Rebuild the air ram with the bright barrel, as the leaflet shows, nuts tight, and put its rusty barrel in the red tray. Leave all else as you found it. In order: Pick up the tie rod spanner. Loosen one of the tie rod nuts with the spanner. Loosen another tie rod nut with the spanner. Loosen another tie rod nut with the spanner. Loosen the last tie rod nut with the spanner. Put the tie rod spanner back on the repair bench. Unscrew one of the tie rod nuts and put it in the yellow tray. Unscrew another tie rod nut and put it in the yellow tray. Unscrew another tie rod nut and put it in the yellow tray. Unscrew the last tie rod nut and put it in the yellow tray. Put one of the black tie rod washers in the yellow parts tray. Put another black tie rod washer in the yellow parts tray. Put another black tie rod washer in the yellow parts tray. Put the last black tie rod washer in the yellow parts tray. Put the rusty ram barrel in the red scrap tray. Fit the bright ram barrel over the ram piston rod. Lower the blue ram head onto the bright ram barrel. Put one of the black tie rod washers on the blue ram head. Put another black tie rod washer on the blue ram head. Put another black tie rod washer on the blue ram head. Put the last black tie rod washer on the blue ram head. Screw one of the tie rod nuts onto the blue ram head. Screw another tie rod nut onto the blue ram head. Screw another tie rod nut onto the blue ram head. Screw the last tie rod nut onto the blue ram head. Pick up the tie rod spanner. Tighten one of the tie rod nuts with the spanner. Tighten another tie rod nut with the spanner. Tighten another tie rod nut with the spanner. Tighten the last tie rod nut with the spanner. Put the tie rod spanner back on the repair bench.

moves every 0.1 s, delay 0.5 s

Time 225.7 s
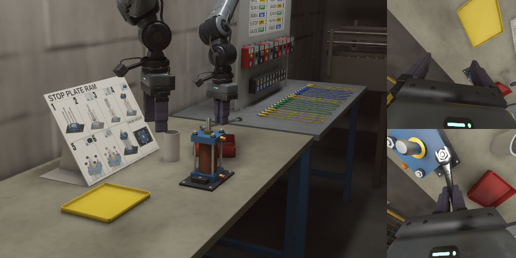C515 R522601641500600500430501572013e539484697 L479578548500600500466500594094e484481480

Re500502499
R499500502500500501500
R500500508e507503507
R498498514e507499508
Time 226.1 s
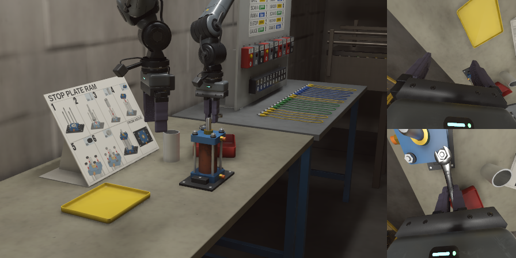C515 R514600646501600500405501530013e538482697 L479578548500600500466500594094e484481480

R498493514
R498488510
R499483506500501499500
R502480502500504499500
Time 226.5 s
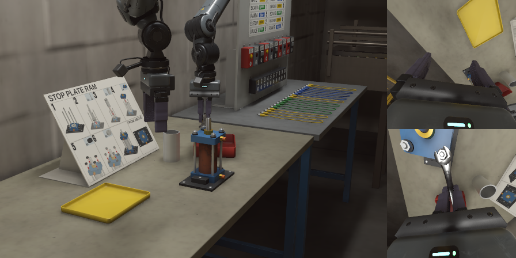C515 R510601646500600500400500507013e537482696 L479578547500600500466500594094e484481480

R507486500500513500500
R514495500500524500500
R521502501500537500500
R525504502500546500500
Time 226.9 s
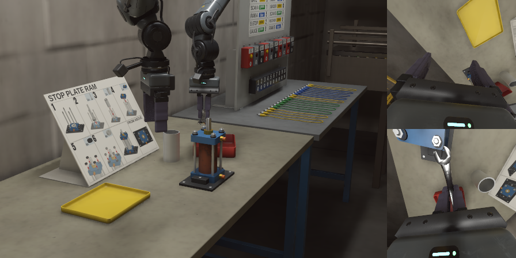C515 R509598652499600500400499508013e539480700 L479578548500600500466500594094e484481480

R528505501500549500500
R527506501500550500500
R525509501500551500500
R523512502500551499500e521516506
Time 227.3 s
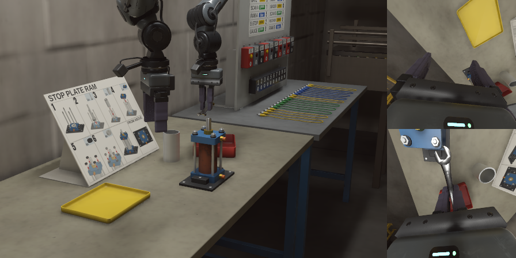C515 R512592652500600500404500528013e542478704 L479578548500600500466500594094e484481480

R521516501500550500500e520517504
R518519501500550500500e521520501
R517522501500550500500e523521500
R516522501500550500500e523520499
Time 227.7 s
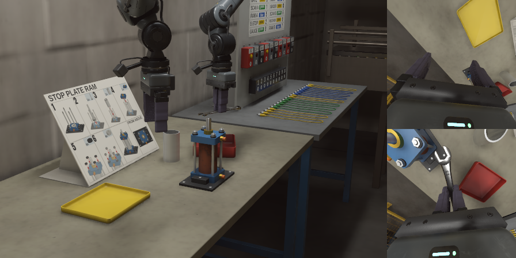C515 R524594653500600500448500586013e553485709 L479578548500600500466500594094e484481480

R517522500500550500500e524519499
R517522501500551500500e525519498
R517522501500551500500e525518497
R517522501500550500500e525516496
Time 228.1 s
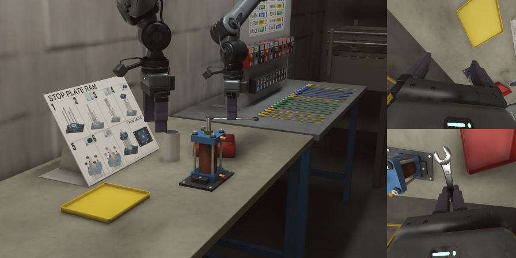C515 R533601654500600500523500597013e563493711 L479578548500600500466500594094e484481480

R517522501500550500500e526516495
R516523501500548500500e524515494
R513527501500538500500
R508530501500525500500
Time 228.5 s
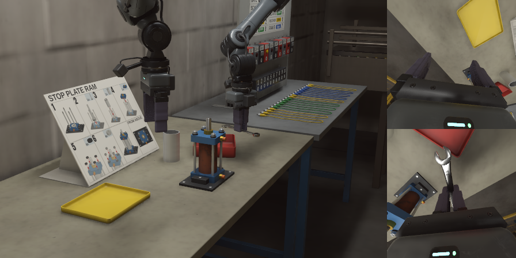C515 R541611654500600500585500553013e573502711 L479578548500600500466500594094e484481480

R504531499500513501500
R501529499
R500522500
R499514500500500500517
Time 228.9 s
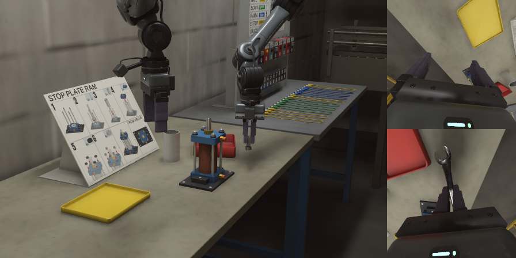C515 R548621655501600499598499479013e584510708 L479579548500600500466500594094e484481480

R500507501
hold
R500500500
hold
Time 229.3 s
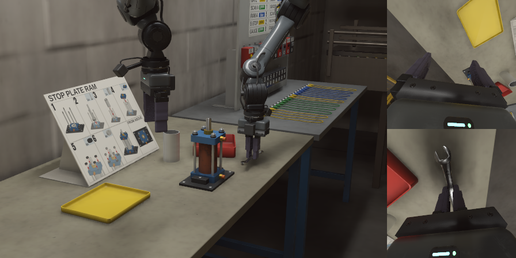C515 R551635655500600500590500456013e587516703 L479578548500600500466500594094e484481480

hold
hold
hold
R500487500 L500489500
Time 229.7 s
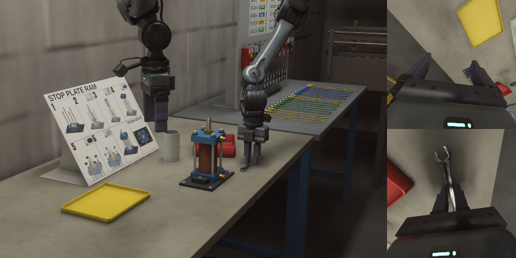C515 R550639655500600500590500456027e586518701 L479578548500600500466500594094e484481480

R500475501 L501480501500501500460
R499469507 L502483507500508500460
R499466512e504481518 L505492514500517500460
R498460520 L509499524500529500500e484503522
R496456527 L512502532500540500500e476499533
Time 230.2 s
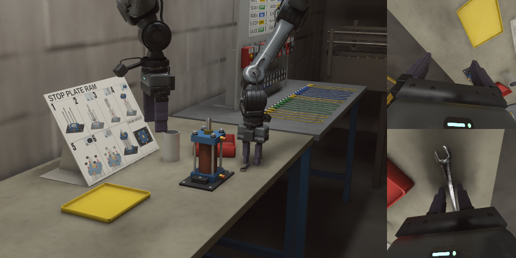C515 R551638655500600500590500456030e586518701 L479578547500600500466500594094e484481480

R496454531 L513503536500546500460e473496541
R496453532 L514504537500549500460e475497545
R496452532 L514504537500549500464e478497548
R496452532 L514503537500549500500e482498548
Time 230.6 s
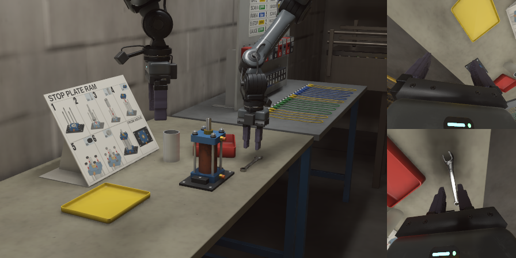C515 R550624658500600500590500456030e588511708 L481572552500600500484500599093e482480481

R496454530 L514503538500549500500e485497550
R496457528 L515504538500549500500e488495553
R497466523 L514503537500549500500e492496550
R499477516 L514503537500549500500e497500547
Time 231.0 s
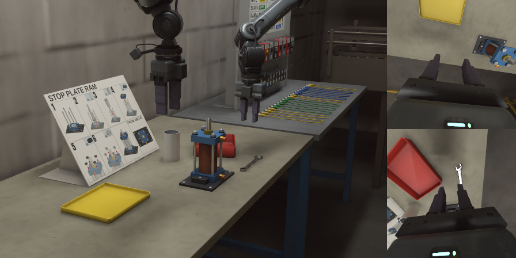C515 R548603671499600500590500456030e594498718 L487574568500600500553500585054e471479499

R499488508 L514504537500549499500e500500546
L514504538500549499500
L514503537500549500500
L515503537500549500500
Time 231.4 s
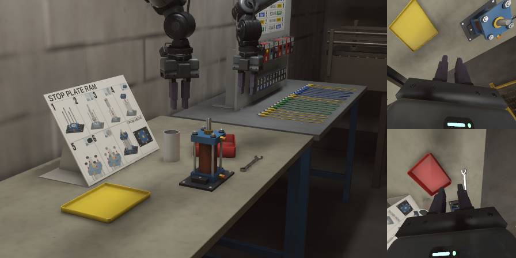C515 R546583684499600500590500456030e600484724 L493575585499600500597501525021e464478521

L514503538500549500500
L514503537500548500500
L514504535501546500500
L513505532501543500500
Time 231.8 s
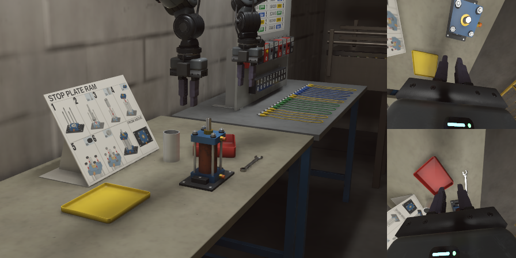C515 R546578687500600500590500456030e602480726 L499577601500600500587500451021e464477542

L509512524500532500500
L506521515500520500500
L503532506500510500500
L501538502
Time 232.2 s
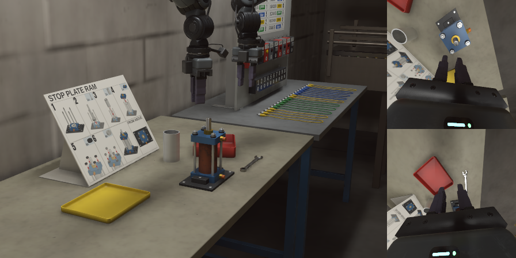C515 R546578687500600500590500456030e602480725 L505579618500600500531500405021e468476562

L500532500500502500500
L500522500501505500500
L499515500501512500500
L500512500500517500500e505495510
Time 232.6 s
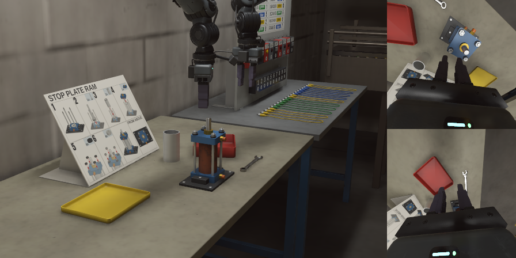C515 R546579687500600500590500456030e602480725 L509586627500600500489500401021e474476575

L500507500500513500500e504492511
hold
hold
hold
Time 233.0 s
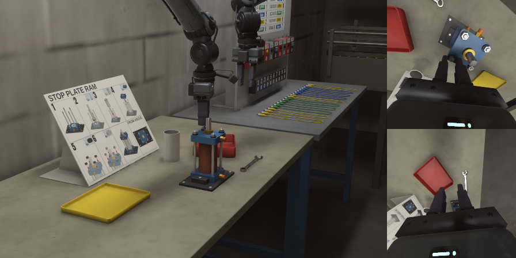C515 R546578687500600500590500456030e602480725 L509599627500600500482500402021e478484577

L501499501500501500500
L501499501500502500487e502495505
L501500500500502500500
hold
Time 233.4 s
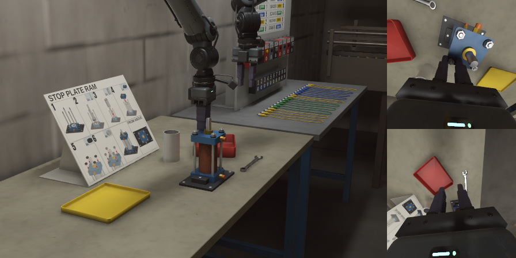C515 R546579687500600500590500456030e602480726 L509601627500600500467500406021e480482580

hold
hold
hold
L500500500500496500500
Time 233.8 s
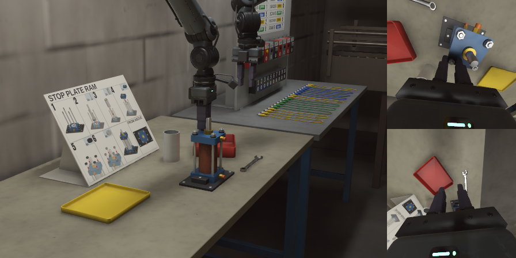C515 R546578687500600500590500456030e602480725 L509601628500600500465500406021e480481581

L500500500500475500500
L500500501500453500500
L501500501500443500500
L501500501501442500500
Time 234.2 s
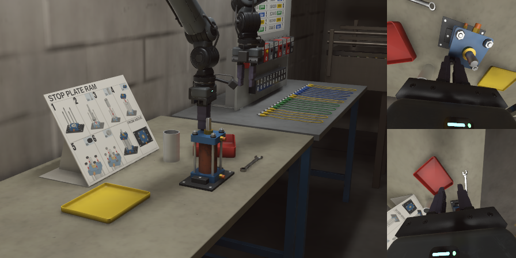C515 R546579687500600500590500456030e602480726 L509601628500600500465500406013e480481581

L501500501501441500500
L500500501500442500500
L500500501500442499500
L500500501501441500500
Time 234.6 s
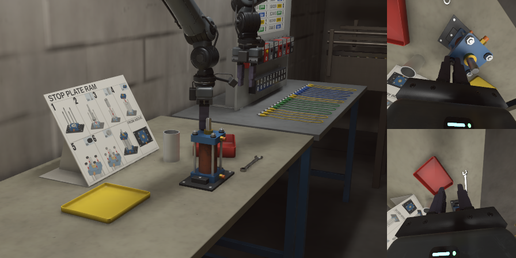C515 R546579687500600500590500456030e602480726 L509601627500600500512500401013e479485578

R500500500 L500500501501442500500
L500500501501442500500
L500500501500442500500
L500500501500441500500
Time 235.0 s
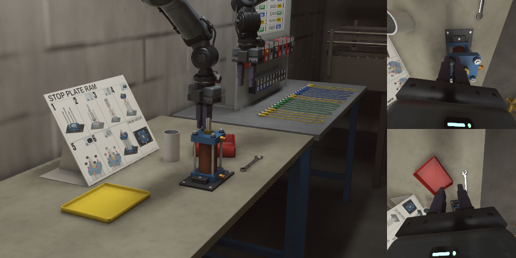C515 R546579687500600500590500456030e602480725 L509601627500600499585500448013e480494572

L500500501500441500500
L500500501500442500500
L500500501500442500500
L500500501500442500500
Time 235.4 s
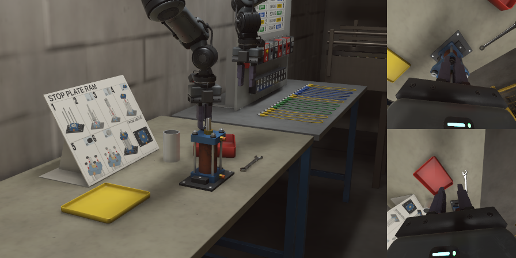C515 R546579687500600500590500456030e602480725 L509601627500600500594500534013e482502566

L500500501501442500500
L500500501500442501500e506508495
L500500501500441500500e502502500
L500500500500441500500e501501499
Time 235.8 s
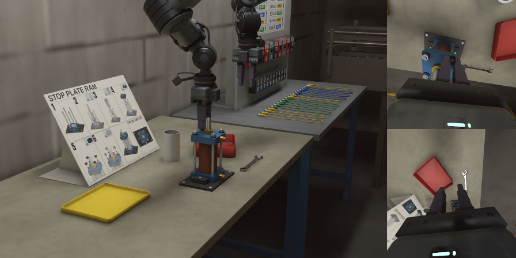C515 R546579687500600500590500456030e602480725 L509601627500600500531500595013e486510561

L500500500500442500500e500500499
L500500500500442500500e499499500
L500500500500441500500e500501500
L500500500500441500500e501501500
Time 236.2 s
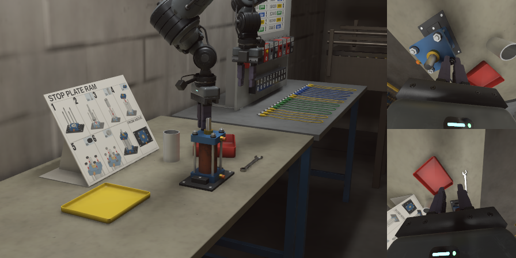C515 R546579687500600500590500456030e602480725 L509601628500600500445500584013e491516559

L500500500500442500500e500499500
L500500500500442500500e502502499
L500500500500441500500
L500500500500445500510
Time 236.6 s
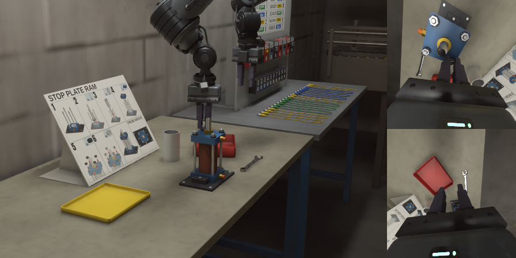C515 R546579687500600500590500456030e602480725 L509601628500600500400500509013e491516559

L500500500500467500508
L501500500500489500500
hold
L500500500
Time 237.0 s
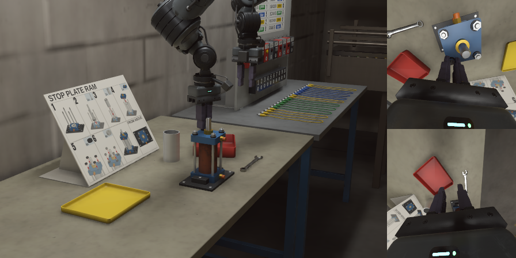C515 R546579687500600500590500456030e602480725 L509601628500600500431500428013e491516558

hold
hold
L500500500
hold
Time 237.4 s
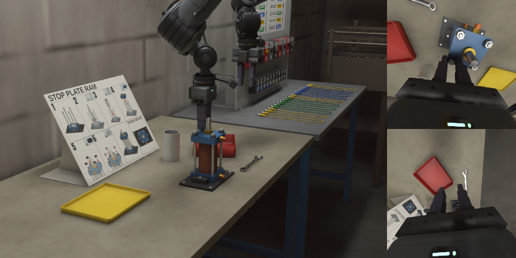C515 R546578687500600500590500456030e602480725 L509601628500600500466500406021e495520557

hold
L500500501500525500500e489490503
L500500501501550500500e474473511
L499499500500557500500e474469513
L499499499500558500500
L501500500500558500500
L500500499500559500500
L500500500500559500500e491482511
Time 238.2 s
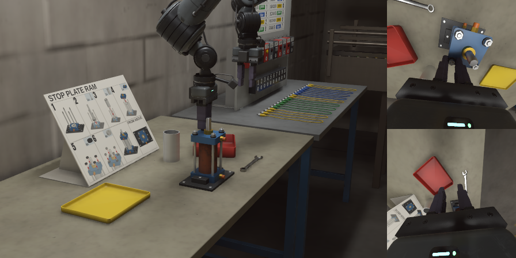C515 R546579687500600500590500456030e602480725 L510601628500600500451500413021e493518558

L500500500500558500500
L500500500499558500500
L500500500499558500500
L500499500500558500500
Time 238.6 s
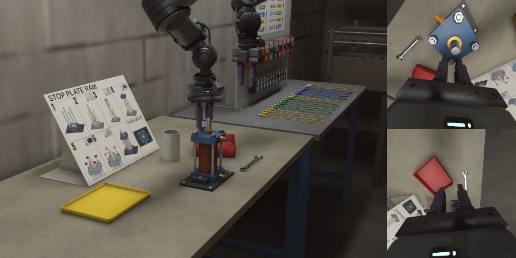C515 R546579687500600500590500456030e602480725 L509601628500600500402500483021e485508563

L500499500500558500500
L500500500500559500500
L500500501500559500500
L500500500500558500500
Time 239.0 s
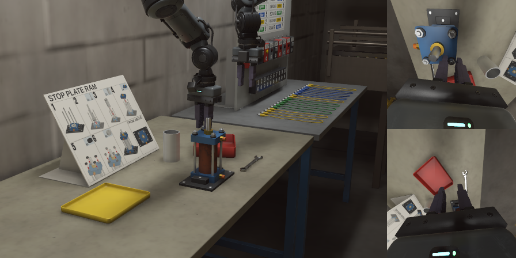C515 R546579687500600500590500456030e602480725 L509601627500600500425500566021e481500567

L500500500500558500500
L500499500500558500500e502477518
L500499500500558500500e502484513
L500500500500558500500e501494505
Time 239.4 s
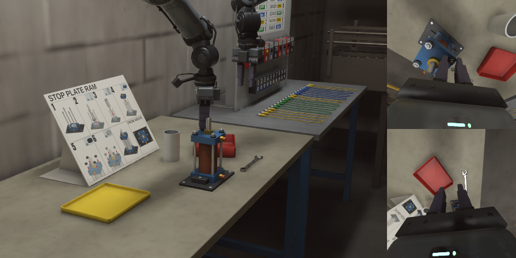C515 R546579687500600500590500456030e602480725 L509601628500600500506500600021e479492573

L500500500500559500500e500499501
L499500500499559500500e500500500
L500500500499558500500e500501499
L501500500500558500500e500500499
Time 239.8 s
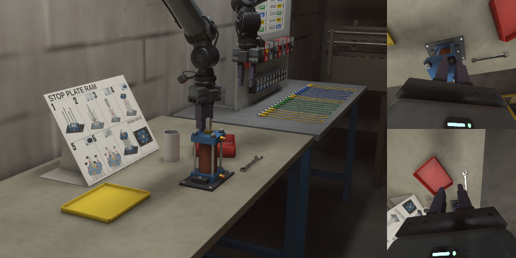C515 R546579687500600500590500456030e602480725 L509601628500600500582500558021e480483580

L500500500500558500500e499498499
L499500500500559500500e500499501
L500500500500559500500e501496504
L500500500500558500500
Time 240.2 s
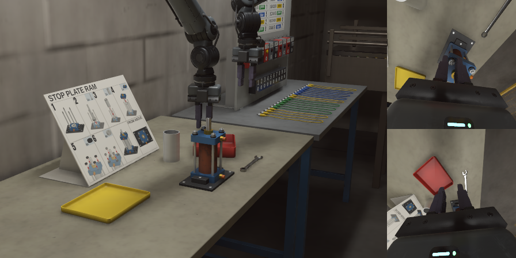C515 R546579687500600500590500456030e602480725 L509601628500600500596500472021e480481581

L501500500500554500488
L500500500500534500500
hold
hold
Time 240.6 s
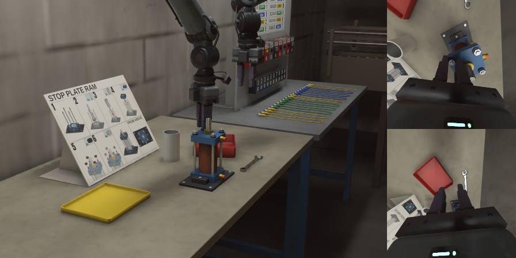C515 R546579687500600500590500456030e602480725 L509601628500600500538500408021e480481581

hold
hold
L500499500500496500500
L500499500500475500496
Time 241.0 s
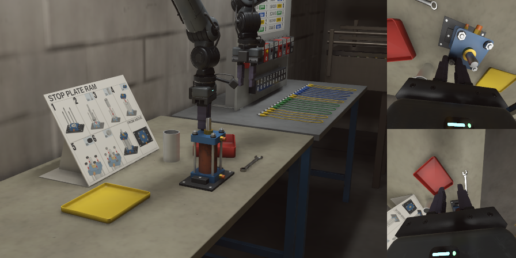C515 R546578687500600500590500456030e602480725 L509601628500600501466500406021e482475586

L500499500500453500500
L500499500500444500500
L500499500500442499500
L500499500500441499500
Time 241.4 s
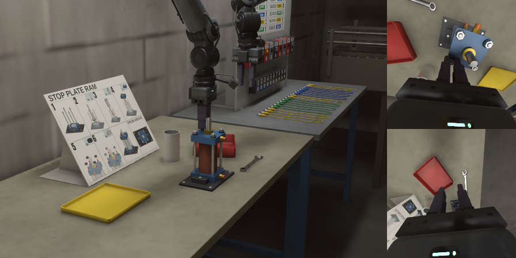C515 R546579687500600500590500456030e602480725 L509601627500600500465500406013e482475586

L500499500500442500500
L500499500500442500500
L500499500500442500500
L500499500500442500500
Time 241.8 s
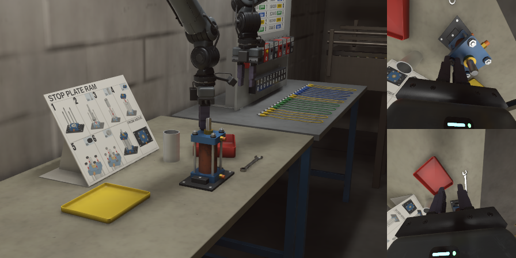C515 R546579687500600500590500456030e602480726 L509601627500600500524500403013e480482581

L500499500500442500500
L500499500500441500500
L500499500500442500500
L500499500500442500500
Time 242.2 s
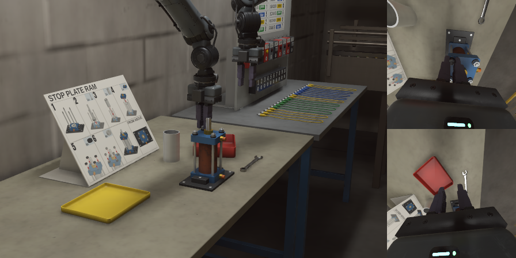C515 R546578687500600500590500456030e602480726 L509601627500600500591500458013e479491573

L500499500500442500500
L500499500500441500500
L500499500500441500500
L500499500500442500500
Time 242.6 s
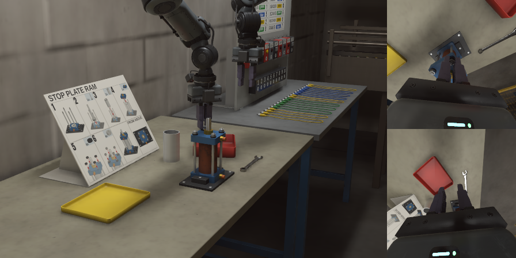C515 R546578687500600500590500456030e602480726 L509601627500600500589500545013e481500567

L500499500500442500500
L500499500500442500500e509511494
L500499500500442500500e505506497
L500500500500441500500e500501499
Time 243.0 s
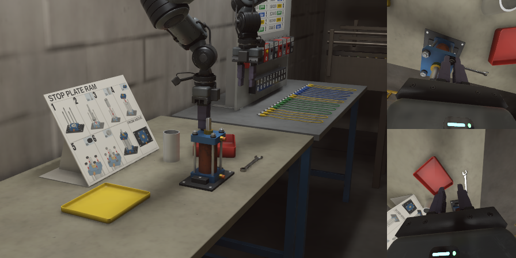C515 R546579687500600500590500456030e602480725 L509601627500600500520500598013e485508563

L500499500500441500500e499499500
L500499500500442500500e500501499
L500499500500442500500e500501500
L500499500500442500500e499499501
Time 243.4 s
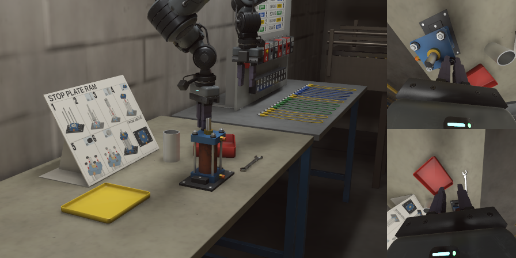C515 R546578687500600500590500456030e602480725 L509600627500600500436500577013e489514559

L500499500500441500500e502502499
L500499500500441500500
L500499500500446500510
L500499500500467500508
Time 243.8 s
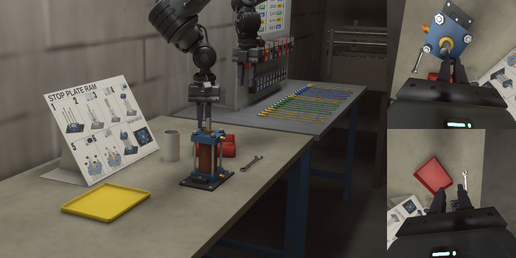C515 R546579687500600500590500456030e602480725 L509600627500600500400500498013e490515559

L500499500500488500500
hold
hold
L500501500
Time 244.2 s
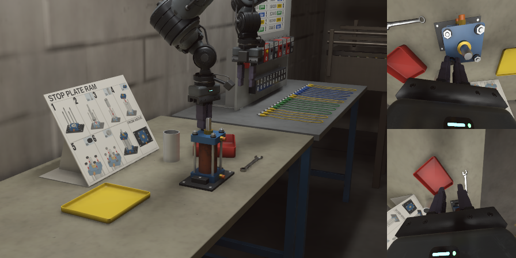C515 R546579687500600500590500456030e602480726 L509600627500600500439500420013e491517558

hold
hold
hold
hold
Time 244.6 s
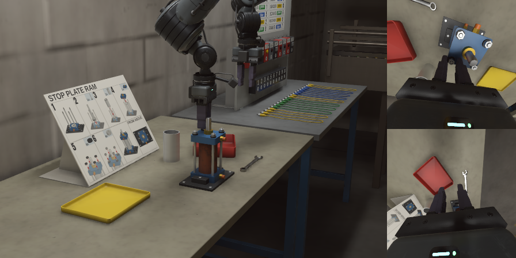C515 R546579687500600500590500456030e602480725 L509600628500600500466500406021e493519557

hold
L500500500500524500500
L501499501500547500500e481478509
L500499500500554500500e474467515
L498500500500554500500
L500500499500554500500e488481510
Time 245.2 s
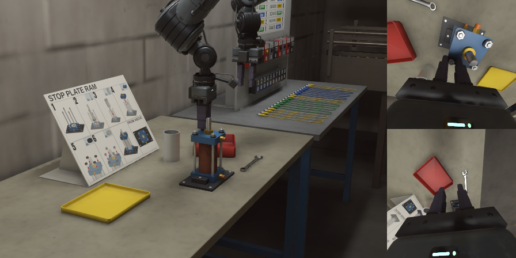C515 R546579687500600500590500456030e602480725 L509600628500600500466500406021e493519557

L501500499500555500500
L500500500500555500500
L500500500499554500500
L500499500500554500500e493481512
